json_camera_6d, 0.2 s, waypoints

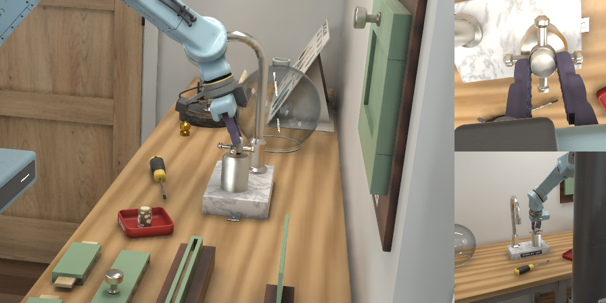R 18 -35 1454, 31 91 27, -8 31 -95, 22. Base. Camera 1415, 6 -95 -32
{"arm": {"position": [0.018, -0.035, 1.454], "rotation": [0.946, -0.275, -0.172, -0.083, 0.307, -0.948], "gripper": 0.022}, "base": [0.000, 0.000, 0.000]}

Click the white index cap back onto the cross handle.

{"arm": {"position": [0.018, -0.024, 1.457], "rotation": [0.949, -0.264, -0.171, -0.084, 0.311, -0.947], "gripper": 0.013}, "base": [0.000, 0.000, 0.000]}
